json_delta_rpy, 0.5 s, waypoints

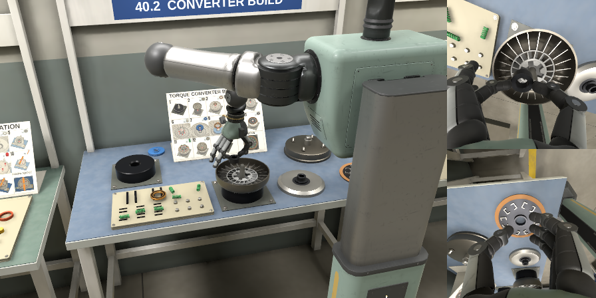R 400 -329 123, -3 14 -99, -100 -1 3, 27, tips 0 -23 145, 23 22 146, 0 21 146, -23 22 146. L 408 269 138, -1 5 -100, 26 -96 -5, 31, tips 0 26 129, 23 -78 145, 0 -23 131, -23 -86 142. Base. Camera -803 555 827, 87 -18 -47, -21 -98 -2

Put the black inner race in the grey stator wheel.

{"right": {"position": {"x": 0.0, "y": -0.4, "z": -0.1}, "thumb": {"thumb_x": 0.0, "thumb_y": -0.1, "thumb_z": 0.1}, "index": {"index_x": 0.0, "index_y": 0.1, "index_z": -0.1}, "middle": {"middle_x": 0.0, "middle_y": -0.5, "middle_z": -0.7}, "ring": {"ring_x": 0.0, "ring_y": 0.1, "ring_z": 0.0}}, "left": {"position": {"x": -8.8, "y": -32.3, "z": 0.9}, "rotation": {"roll": -0.7, "pitch": 0.1, "yaw": 0.0}, "grip": 0.13, "thumb": {"thumb_x": 0.0, "thumb_y": -10.1, "thumb_z": -4.7}, "index": {"index_x": 0.0, "index_y": -0.1, "index_z": -0.1}, "middle": {"middle_x": 0.0, "middle_y": 15.8, "middle_z": -7.5}, "ring": {"ring_x": 0.0, "ring_y": -0.2, "ring_z": -0.1}}, "base": {"forward": 0.0, "left": -0.1, "turn_left": 0.0}}
